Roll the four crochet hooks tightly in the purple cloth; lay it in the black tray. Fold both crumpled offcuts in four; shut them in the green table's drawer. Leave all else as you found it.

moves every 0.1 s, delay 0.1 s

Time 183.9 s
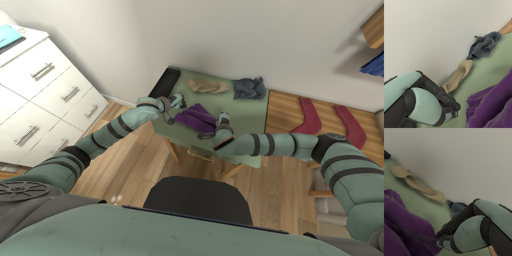C562 R530623328496592540536464586000t512534605i517542605m503542605e596584281 L489618346532593520453534418000t511463603i519459605m503456606e404597277

L514502508496507507500t500519500i500481499m501485499
L514502508495507507500t501511500i499488499m501490500
L514502508495507507500t501505500m501496500
L514502508496507507500t501501500i499498499
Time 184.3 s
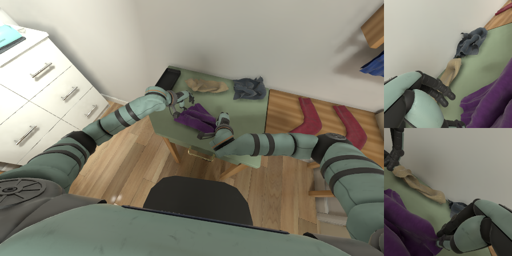C562 R529623328496592540537464586000t512534605i517542605m503542605e596584281 L495620350523597510441522422036t511485604i520437606m503437605e409591288

L514501508496507507500
L514502508496507507500i499501499
L513503507496507507500
L510506505496506505500
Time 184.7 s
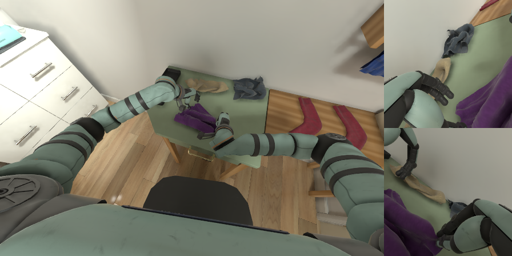C562 R529623327496592540537464586000t512534605i517542605m503542605e596584281 L500622354513599501431510428039t512487604i519435605m503435606e416586297

L506509504497504503500
L505510503498504503500
L505511503497505503500
L506511504497505503500
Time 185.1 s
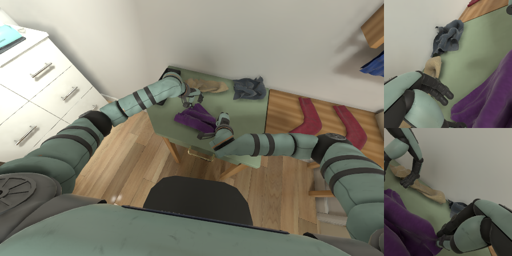C562 R529623327496592540537464586000t512534605i517542605m503542605e596584281 L504627356507600495426502433039t512487604i518435605m503435606e422584301

L505510503498504503500
L503508501
L500507500
L499507499
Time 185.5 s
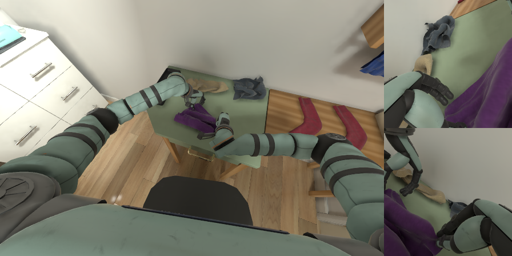C562 R529623327496592539537464586000t512534605i517542605m503542605e596584281 L505632357503600492422497438039t512487604i518435605m503435606e427584303

L500506498
L500506499
L500506499
hold
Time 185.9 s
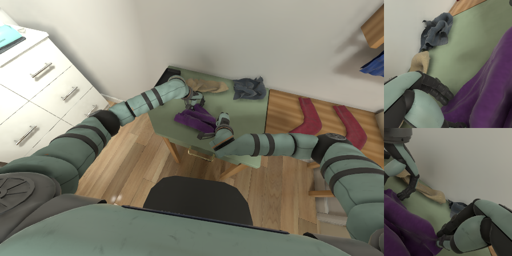C562 R529623327496592540537464586000t512534605i517542605m503542605e596584281 L505635358503600492422497438039t512487604i518435605m503435606e428585302

hold
L499502498500500500500m500501500
L499501498501500500500t501495500i500504500m500505500
L499501498501500499500
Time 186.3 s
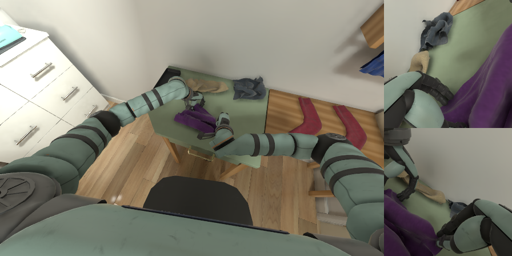C562 R529623328496592540537464586000t512534605i517542605m503542605e596584281 L506636358503600493422498438038t512487604i518435605m503436605e428586302

L499501499501500499500i500504500
L499500499501500500500t500497501i500504501m500504501
Lt500497501
Lt500496500i500505500m500504500
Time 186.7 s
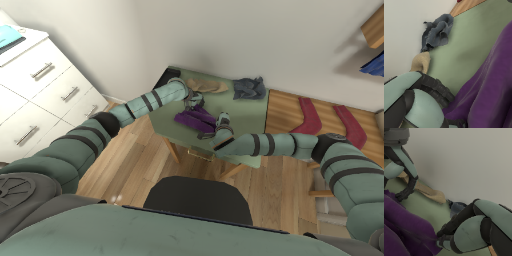C562 R529623328496592540537464586000t512534605i517542605m503542605e596584281 L506636358505600495422500438029t513482604i518440605m503441605e427586301

Lt500494499i500507499m500505500
Lt500494499i500507499
Li500505500m500504501
Lt500497500i500504500m500504500
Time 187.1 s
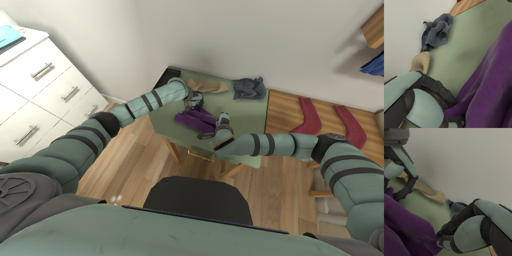C562 R529623328496592540537464586000t512534605i517542605m503542605e596584281 L505636358504600495422500438018t513477604i518447605m503447605e427586301

Lt500497500i500504500
Lt500497500i500505500m500504500
Lt500496500i500504500m500503501
Li500505500m500503501
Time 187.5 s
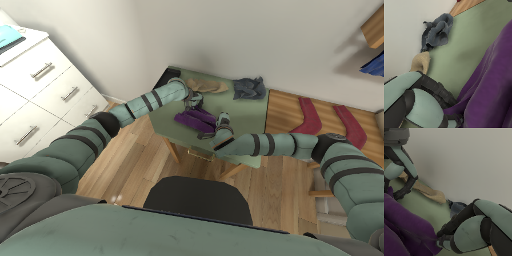C562 R529623328496592540537464586000t512534605i517542605m503542605e596584281 L505636358504600495422500438010t513474604i518452605m503451604e427586301

Lt499496500i500505500m500504501
Lt499496500i500505499m500504500
Lt500496500i500505498m500504500
Lt500496500i500504499m500504501
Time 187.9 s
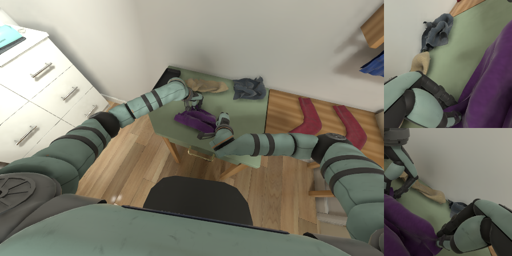C562 R529623328496592540537464586000t512534605i517542605m503542605e596584281 L505636358504600495422500438000t513470604i518458605m503457605e427586301

Lt500495500m500504501
L499500499t500494500m500504500
L499500499m500502500
Lt500492498i499505498m500503499
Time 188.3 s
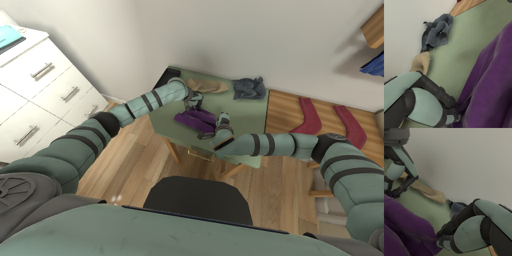C562 R529623328496592540537464586000t512534605i517542605m503542605e596584281 L505636358504600495422500438000t513469605i519459605m503461605e427586301

Lt501486495i498509496m501504498
L499500499t501483493i498512495m501505497
L499498498500499499500t501483494
L498496498
L498494498500499499500i495509496
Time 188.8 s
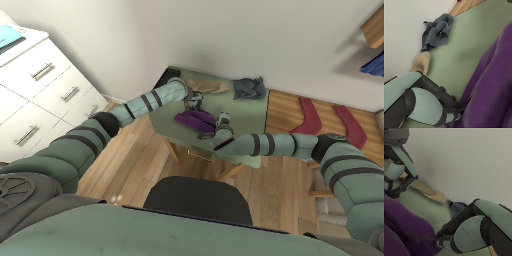C562 R529623327496592539537464586000t512534605i517542605m503542605e596584281 L505636357505600495422500437000t513468605i522460605m504462605e427586301

L498493497500498498500
L497491497501498497500
L496489496502497497500
L495489496503497497500
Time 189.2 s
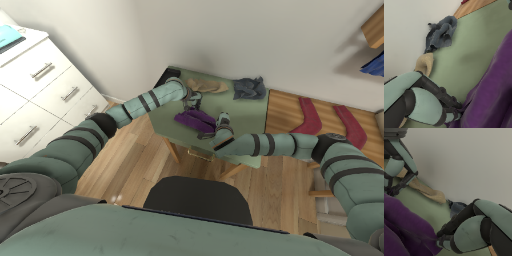C562 R529623327496592540537464586000t512534605i517542605m503542605e596584281 L504633357508600495424503436000t513468605i522460605m504461605e424587300

L496489496502497497500
L497493497501498498500
hold
hold
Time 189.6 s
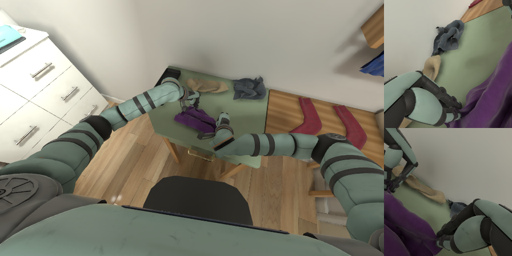C562 R529623327496592540537464586000t512534605i517542605m503542605e596584281 L503629356512599499427508433000t513468605i521460605m504461605e420587298

R500498499 L497493496502498498500
R499497498500499500500e501503496 L493487493504495495500
R499496498e501505495 L491485492504494494500
R499497498501499500500e501504496 L491485491504495495500
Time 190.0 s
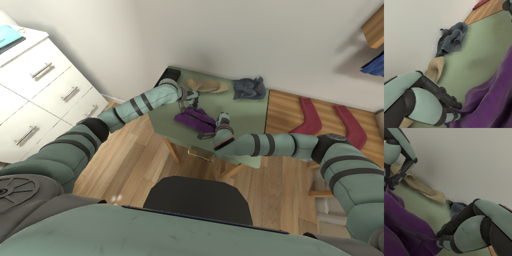C562 R529623327496592539536465586000t512534605i517542605m503542605e596584280 L501627354515599502429512430000t513468605i521460605m504461605e417588296

R499497498501499499500e501502498 L492487491504496495500
R500497499501499499500e500499500 L492489491504496494500
R500497498501499499500e501498501 L491490490504496494500
R499497498501499499500e501499501 L491490489504496495500
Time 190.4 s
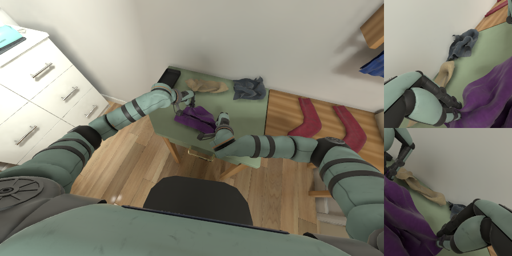C562 R529623327496592540534463586000t512534605i517542605m503542605e596586279 L498622351523597510436523427000t513468605i521460605m504461605e411591290

R499497497501499499500 L492492488504497495500
R499497497501499499500 L493495488504497495500
R499498497 L493495488504497496500
R499498496501499500500 L494496489504497496500
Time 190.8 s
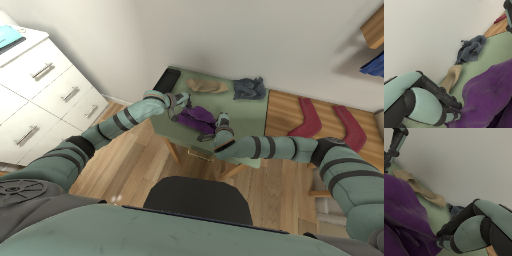C562 R529622327497591541532462587000t512534605i517542605m503542605e596586279 L495619347530594517442532425000t513468605i521460605m504461605e406595282

L496497493
hold
hold
hold
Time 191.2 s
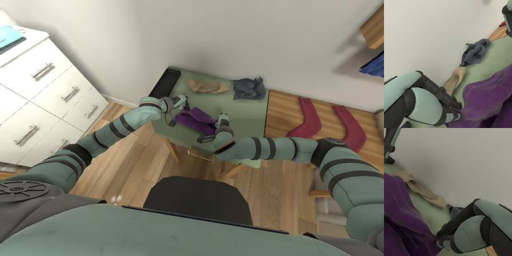C562 R528622326497591542532461586000t512534605i517542605m503542605e597586279 L493618344532592521445537425000t513468605i521460605m504461605e405597278

hold
hold
R499499496502499499500 L496499496502500498500
R497499493503498498500 L491500493503499497500
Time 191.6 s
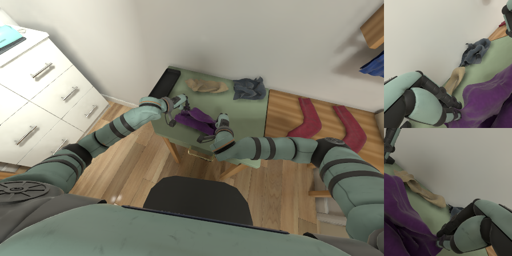C562 R528622326497591542531461586000t512534605i517542605m503542605e597586279 L493618344533592521445537425000t513468605i521460605m504461605e405597278

R496499492504498498500 L490499492504499497500
R497499492505499499500 L490500491504500497500
R497501492504499499500 L491502491503500497500
R497503492504499498500 L491504491503499497500
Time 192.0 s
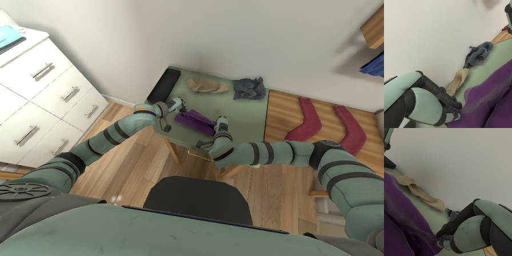C562 R527622323498588548529455584000t512534605i517542605m503542605e596588278 L488618341537589527448544427000t513468605i521460605m504462605e401598271

R497503492504499497500e496511493 L492505490503499497500
R496503491504499497500e496512491 L492505490504500497500
R497504491504498498500e497508493 L493506490504500497500
R497505491504498498500e498504496 L494507490504500497500
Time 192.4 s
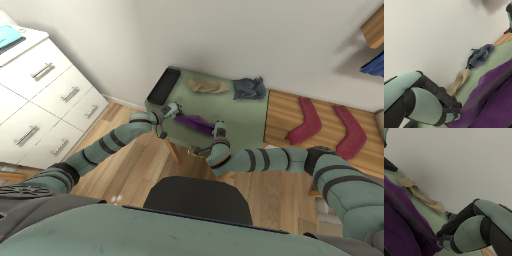C562 R525624320500585553525449582000t512534605i517542605m503542605e594593275 L485621337541586531451550429000t513468605i522460605m504461605e398600263

R497506491504499498500e497504498 L494508490504500498500
R497506492504499498500e497505498 L494509491504500498500
R498506492504499498500e497507495 L495509491504500498500
R498506492504499499500e497508492 L496509491504500498500
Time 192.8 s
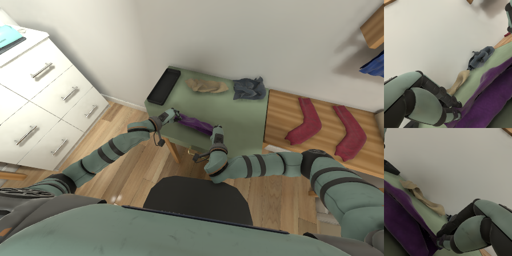C562 R524626317501581558522443579000t512534605i517542606m503542605e592595273 L483625333544582536453556432000t513468605i522460605m504461605e397602255

R498507492503500499500e497509491 L496509492504500498500
R498507493503500498500e496508492 L496509492504500499500
R500504495e498505495 L497505495503500500500
hold
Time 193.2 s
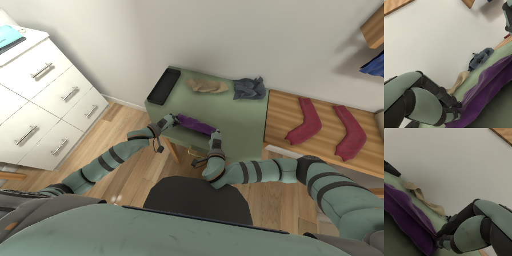C562 R523630314503579562520439577000t512534605i517542605m503542605e591599269 L481629330546579541454561435000t513468605i522460605m504461605e397604248

hold
R501499500 L500499500500500500500
hold
hold
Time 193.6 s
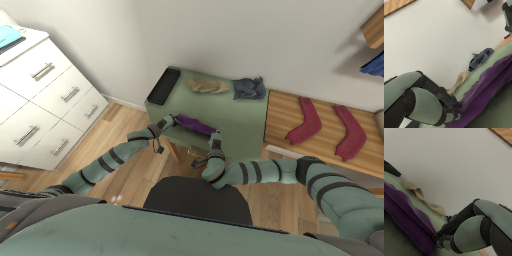C562 R523630314503579562520439577000t512534605i517542605m503542605e591599269 L481629330546578541454561435000t513468605i522460605m504461605e398604247

R500500497 L499500498
R500502496501500500500 L498503497501500500500
R499503495 L498504497
R499503495501500499500 L499504497501500499500
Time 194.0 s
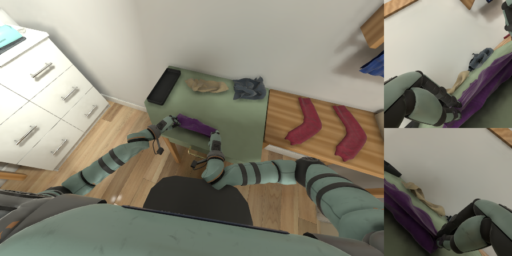C562 R522631313503578563520438576000t512534605i517542605m503542605e590600268 L481631329546578542454562436000t513468605i522460605m504461605e398604246

R500503496 L499504497
R500504496501500499500 L499503498501500500500
R500504496 L499503499501500500500
R500503497501500500500 L499503499501500500500
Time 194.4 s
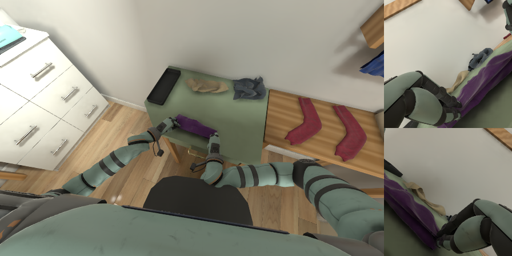C562 R521633311504577564519437575000t512534605i517542605m503542605e589601267 L481633329547577543455563437000t513468605i522460605m504461605e398605244

L499502499501500500500
R501500498
hold
R501499499
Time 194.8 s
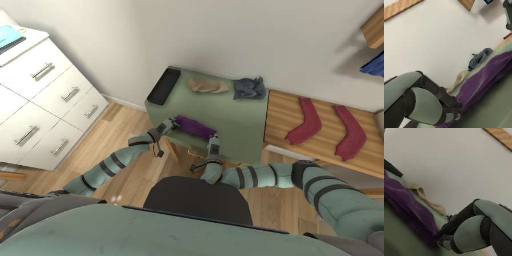C562 R521634311503577564520437575000t512534605i517542606m503542605e589602267 L480634328547576544455564438000t513468605i522460605m504461605e399605243

L500498500t501484494i495509496m500505498
Rt502515494i500492496m500499498 Lt501489496i496506498m500500499
Rt501502498i500502499m500506500 Lt500499498i497497500m500492500
Rt501493500i500509500m500510501 Lt500506499i498490500m500487500
Rt501490500i499510500m501510501 Lt500507499i498489500m500488500
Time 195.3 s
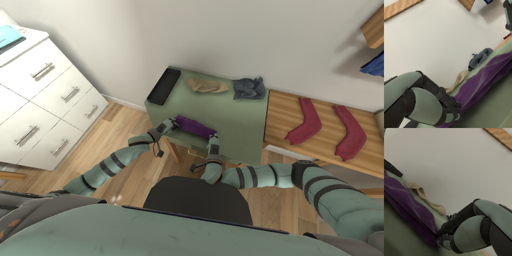C562 R521634311503577564520437575000t512535605i518544605m503543604e589602266 L480634328547576544455564437000t513468605i520459605m504459605e399605243

Rt501490500i500509500 Li499489499m500492500
Rt500495500i500504500 Lt500503500i499494500
Rt500499500i500501500 Li500498500
Ri500499500
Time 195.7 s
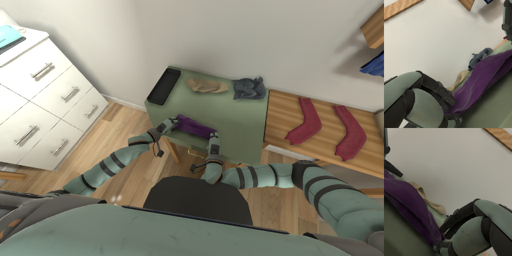C562 R521634311504577564520437575015t513525604i518554605m504553605e589602266 L480634328547576544455564437014t512474604i518447605m504448605e399605243

Rm499499500
R500498499
L500498499
R501498499
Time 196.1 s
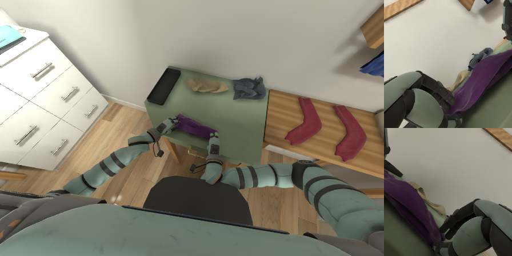C562 R521633311504577564520437575014t513526604i518553605m503552605e589602266 L480634328547576544455564437015t513474604i518447605m504447605e399605243

L501498499
L501498499
R500498500
R500497499 L500497499
R499496497499500500500 L499495497499500501500
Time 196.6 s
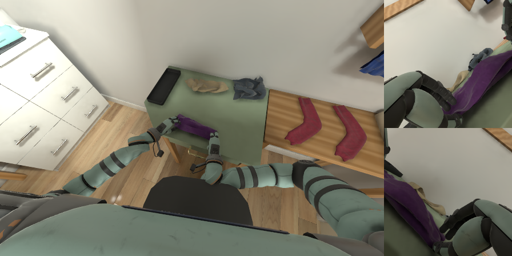C562 R521633311504577564520437575014t513526604i518553605m503552605e589602267 L480633328547576544455564437015t513474604i518447605m504447605e398605243

R498494495 L497494494
R498493493498499500500 L497493493499501501500
R498493493497499501500 L497493494498501502500
R498493494498499501500 L497493494498501502500
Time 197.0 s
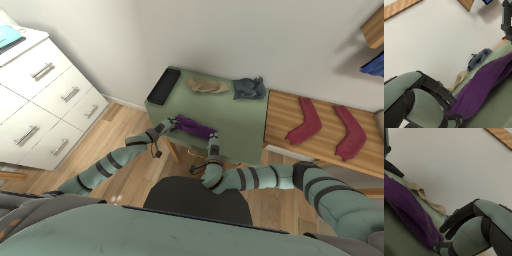C562 R521631309503579562519439577014t513526604i518553605m503552605e589602266 L479631326546578542453562437015t513474604i518447605m504447605e396604242

R497493494498499500500 L497493494498501502500
R497493494498499500500 L497493493498501502500
R498494494498499500500 L498493494
R499496496 L499495496499501501500
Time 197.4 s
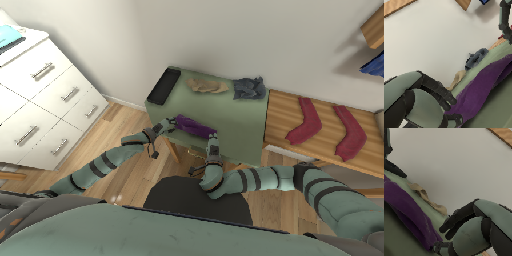C562 R519629307502581559518442579014t513526604i518553605m503552605e589603265 L478629324544581539451558435015t513474604i518447605m504447605e393601243

hold
L501499499500500500500
hold
hold
